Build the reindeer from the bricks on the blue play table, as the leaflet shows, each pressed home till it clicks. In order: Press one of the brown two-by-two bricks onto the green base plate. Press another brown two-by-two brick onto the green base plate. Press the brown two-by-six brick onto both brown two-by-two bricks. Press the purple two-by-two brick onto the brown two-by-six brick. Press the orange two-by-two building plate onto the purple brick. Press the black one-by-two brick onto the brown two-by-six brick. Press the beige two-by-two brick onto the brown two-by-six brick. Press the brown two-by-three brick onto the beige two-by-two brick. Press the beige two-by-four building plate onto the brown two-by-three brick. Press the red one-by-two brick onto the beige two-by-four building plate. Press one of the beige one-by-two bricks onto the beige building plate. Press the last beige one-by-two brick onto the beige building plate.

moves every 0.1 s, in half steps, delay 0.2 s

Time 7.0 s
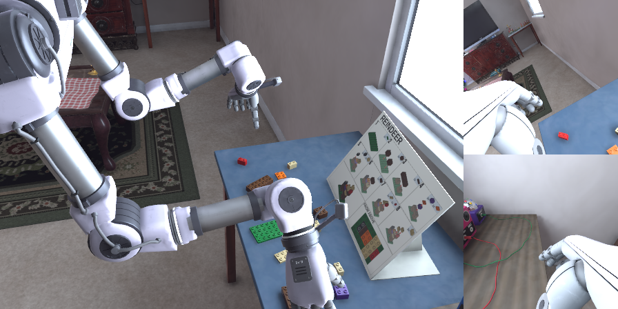C536 R547663358551586495478507403096t515488623i526605624m505606625r484606622l460602603e449635382 L513665532512599503526500403096t515512623i526395624m505394625r484394622l460398603e432632499

R500500500500500500500
hold
hold
hold
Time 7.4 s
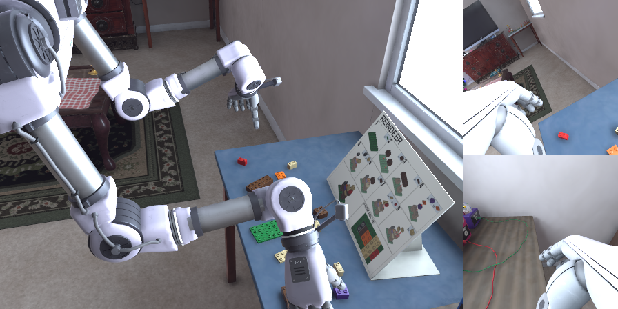C536 R547663358551586494477507403096t515488623i526605624m505606625r484606622l460602603e449635382 L513665532512599503526500403096t515512623i526395624m505394625r484394622l460398603e432632499

B500501501
B501505507
B503514519
R499502504 B504525533
B505535545
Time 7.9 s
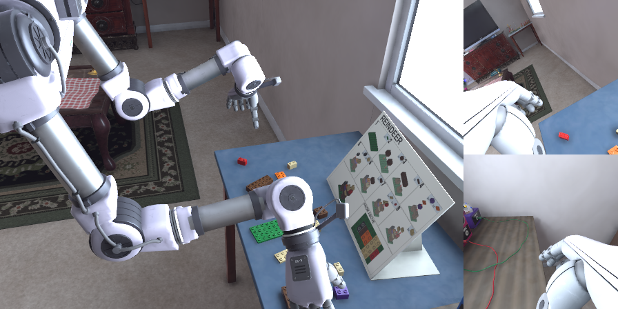C536 R549663363551586495480506402096t515488623i526605624m505606625r484606622l460602603e450635386 L511665536512599503529500404096t515512623i526395624m505394625r484394622l460398603e431632502

B506544556
B507551566
B507555571
B506558576
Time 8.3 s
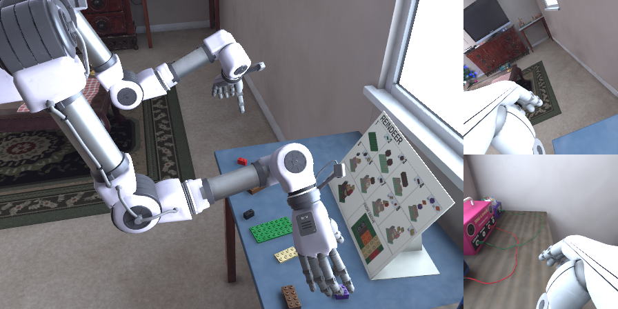C536 R556663399551586502493507400096t515488623i526605624m505606625r484606622l460602603e455635412 L495665566511599505541500409096t515512623i526395624m505394625r484394622l460398603e418632524

B506558575
B506556573
B506552568
B506547562
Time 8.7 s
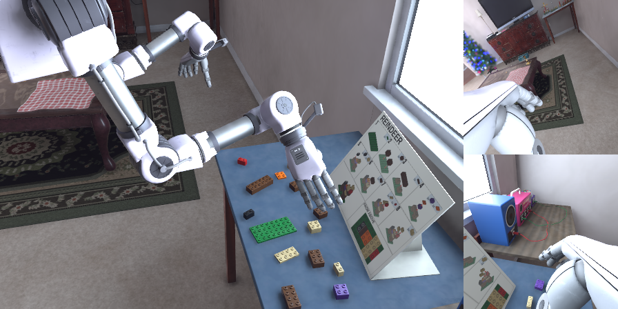C536 R557663460549586513515507401096t515488623i526605624m505606625r484606622l460602603e455635450 L460665609510599507560500420096t515512623i526395624m505394625r484394622l460398603e394632550

B506540553
B505531542
B503523530
B502512515
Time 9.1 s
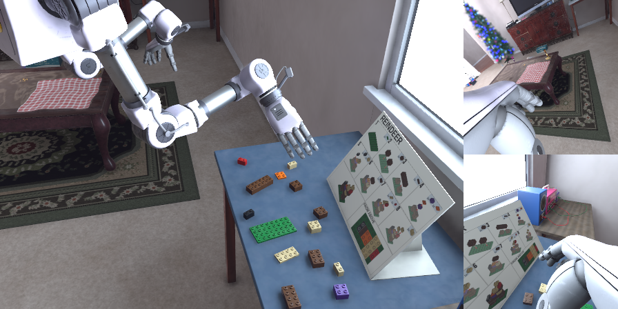C536 R547663507546586522533507406096t515488623i526605624m505606625r484606622l460602603e450635477 L426665636509599509574500432096t515512623i526395624m505394625r484394622l460398603e373632565

hold
hold
hold
hold
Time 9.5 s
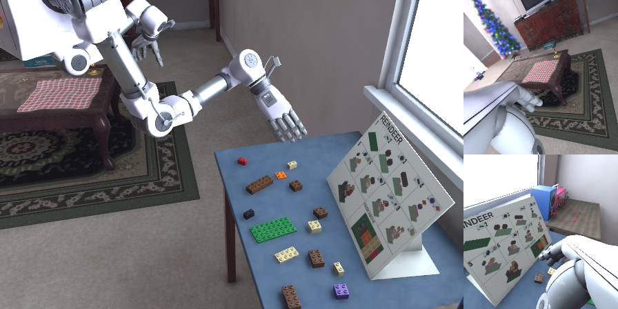C536 R545663517545586524537507407096t515488623i526605624m505606625r484606622l460602603e449635481 L418665641508599509576500435096t515512623i526395624m505394625r484394622l460398603e369632568

hold
hold
hold
hold
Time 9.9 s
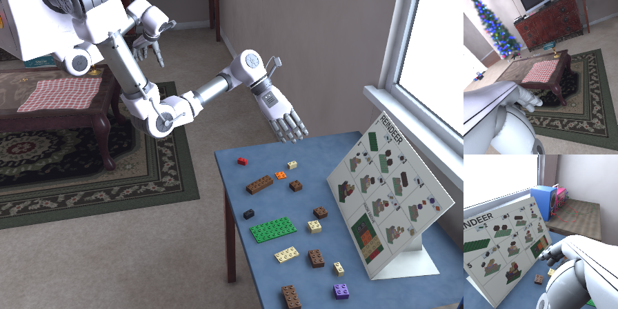C536 R544663517545586524537507407096t515488623i526605624m505606625r484606622l460602603e449635481 L418665641508599510576500435096t515512623i526395624m505394625r484394622l460398603e370632567

R500508500e500508500 L500508500e500508500
R500520500e500520500 L500520500e500520500
R500534500e500534500 L500534500e500534500
R500544500e500542500 L500544500e500542500
R500556500e498546499 L500556500e498546499
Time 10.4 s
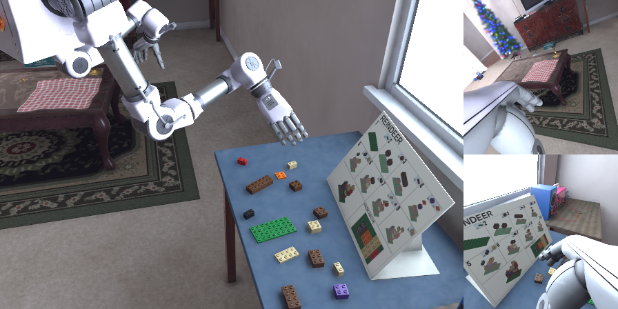C536 R544667517545586524537507407096t515488623i526605624m505606625r484606622l460602603e449639481 L418669641508599510576500435096t515512623i526395624m505394625r484394622l460398603e370636567

R500554500e498544499 L500554500e498544499
R498544499e498542499 L500544500e498542499
R500540500e500542500 L500540500e500542500
R500540500e500542500 L500538500e500542500
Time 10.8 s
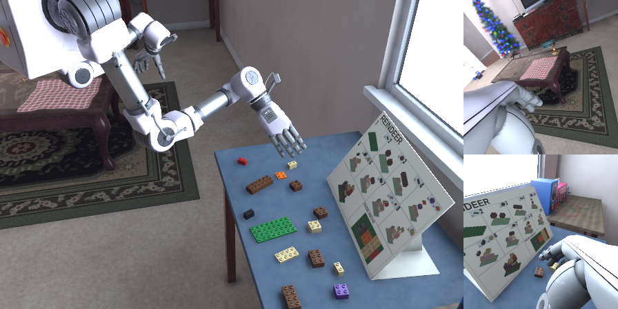C536 R544679517545586524537507407096t515488623i526605624m505606625r484606622l460602603e449648481 L418681641508599510576500435096t515512623i526395624m505394625r484394622l460398603e369645567

R500538500e500542500 L500538500e500542500
R500542500e500544500 L500544500e500544500
R500542500e500542500 L500542500e500542500
R500542500e500540500 L500540500e500540500
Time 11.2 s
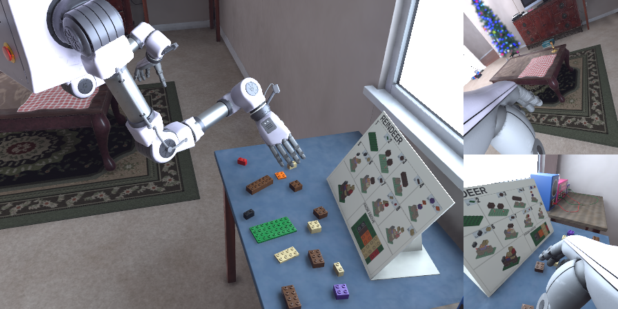C536 R544687517545586524537507407096t515488623i526605624m505606625r484606622l460602603e449658481 L418689641508599510576500435096t515512623i526395624m505394625r484394622l460398603e369655567

R500538500e500540500 L500538500e500540500
R500528500e502540501 L500530500e502540501
R500516500e502528501 L500516500e502528501
hold
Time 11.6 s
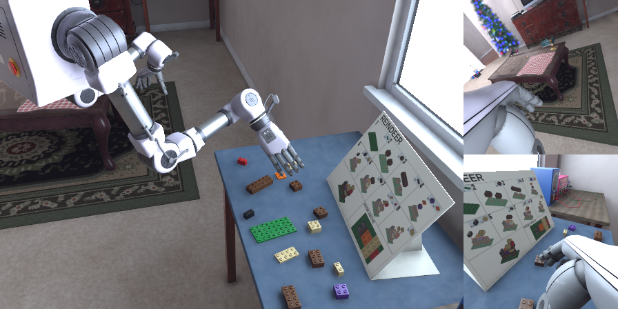C536 R544695517545586524537507407096t515488623i526605624m505606625r484606622l460602603e449666481 L418697641508599510576500435096t515512623i526395624m505394625r484394622l460398603e369663567

hold
hold
hold
hold
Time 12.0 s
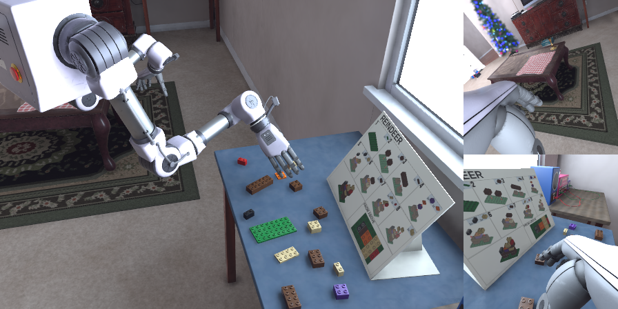C536 R544695517545586524537507407096t515488623i526605624m505606625r484606622l460602603e449668481 L418698641508599510576500435096t515512623i526395624m505394625r484394622l460398603e370664568

Rm500498500
Rm500481499r501490501l501498501
Rm500456485r504458494l505476507
Ri500499500m500444462r505436467l511447495
Rm500457456r504447447l512439467
Rm500480467r501475456l508460453
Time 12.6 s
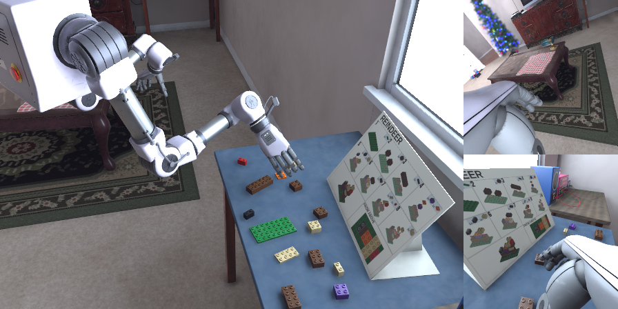C536 R544695517545586524537507407087t515488623i526605624m505574618r486579621l463589608e449668481 L418698641508599510576500435096t515512623i526395624m505394625r484394622l460398603e370664567

Rm500495486r500496477l502488464
Rm500499493r500499493l499501484
Ri500499501m500500495r500500495l500501494
R500514500t500503501i499492501
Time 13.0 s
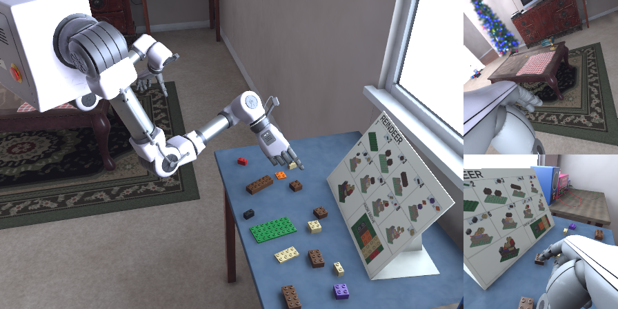C536 R544695517545586524537507407071t515488623i526604624m505543578r489540571l473537564e449668481 L418698641508599510576500435096t515512623i526395624m505394625r484394622l460398603e370664567

R502534501500502500500t500507501i499489501
R503556502t500510501i499487500
R505570504500504500500t500511501i499489500
R503566502t500510500i500495500
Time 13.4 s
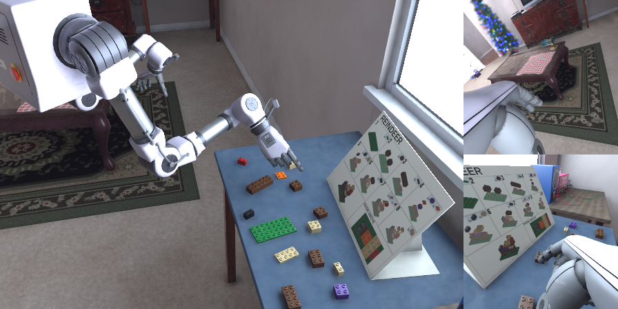C536 R545700517545586524536507407062t515492624i525595626m505543574r489540567l473538560e449668481 L418698641508599510576500435096t515512623i526395624m505394625r484394622l460398603e370664567

R500550503500502500500t500506500i500496500
R500528503t500511501i499488500m500500499r500501498l500500499
Rt500501500i500498500m500500501r500500499
Rt500503500
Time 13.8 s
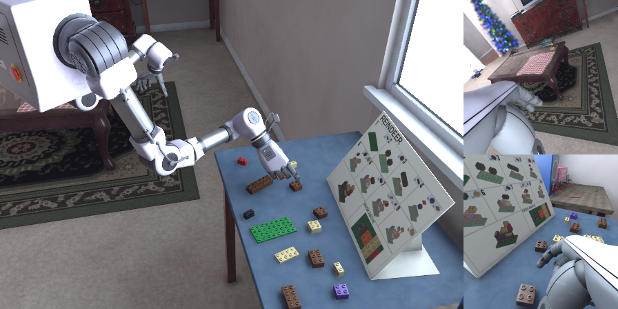C536 R545713518546586522534506406047t515503624i524587626m505543574r489540567l473538560e449667483 L418698641508599510576500435096t515512623i526395624m505394625r484394622l460398603e370664567

R500500500m500500501r500500501
Rt500497500i500499500
R507504498t500500499i500495500
R518508499t500503500
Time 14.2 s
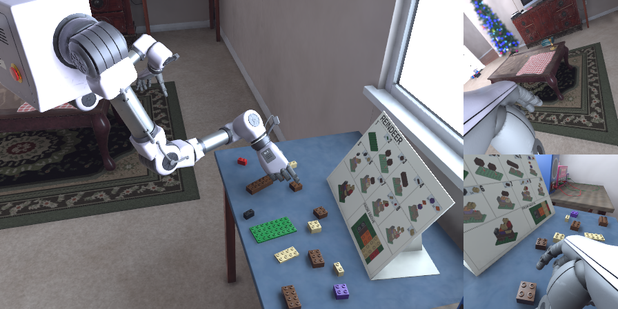C536 R545713518546586523534507406042t515507625i524585626m505543575r489540566l473538559e449667483 L418698641508599510576500435096t515512623i526395624m505394625r484394622l460398603e370664567

R524518501t500503500i500495500
R524528501t500504500i500495500
R516534502i500495500
R507532500i500495500
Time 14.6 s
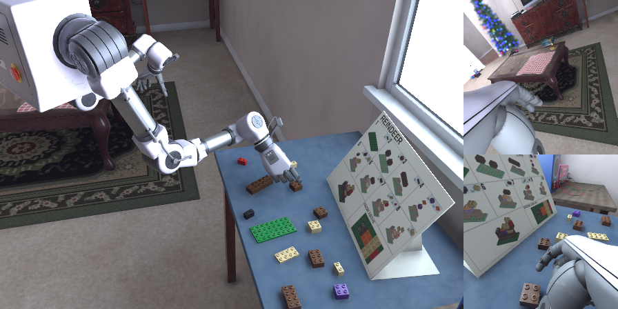C536 R549716518546586523534507406038t515509625i523579626m505543575r489540566l473538559e453666484 L418698641508599510576500435096t515512623i526395624m505394625r484394622l460398603e370664567

R500526500t500503500i500495500
R498518499t500504500i500495500
R499510502t500504500i500495500
Rt500505500i500495500
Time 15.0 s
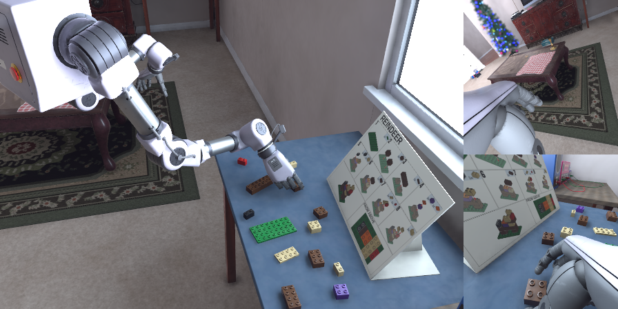C536 R551723518546586523534507406032t515512624i523573626m505543575r489540566l473538559e454665486 L418698641508599510576500435096t515512623i526395624m505394625r484394622l460398603e370664567

R500500500t500505500i500495500
Rt500505500i500495500
Rt500505500i500495500
Rt499505500i499495500
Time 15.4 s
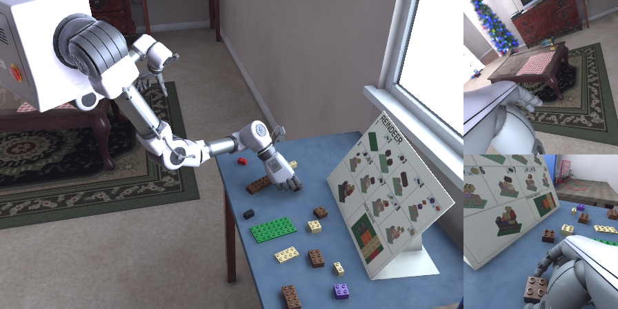C536 R551723518546586523534507406023t516517624i522567626m505543575r489540566l473538559e454665486 L418698641508599510576500435096t515512623i526395624m505394625r484394622l460398603e370664567

Rt499505500i499495500
Rt500505499i499494498m500500499r500500499
Rt502514497i499486495m500500497r500500497l500500498
Rt502523494i498478490
